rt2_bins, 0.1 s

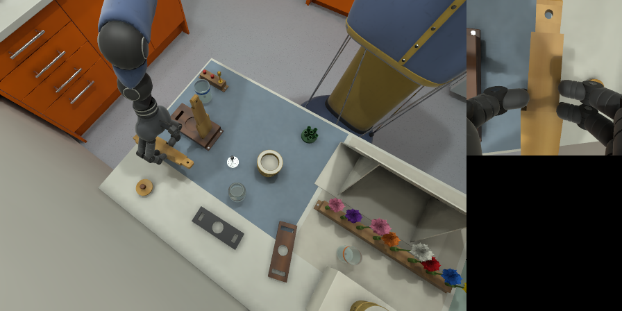R 906 -259 96, 18 20 -96, 94 26 24, 33, tips 0 -29 159, 15 25 161, -15 26 161. Base. Camera 885 101 782, -18 -27 -94, -76 65 -4

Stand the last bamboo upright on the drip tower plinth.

0 122 124 135 139 120 124 225 128 128 128 128 128 128 128 128 128 128 128 128
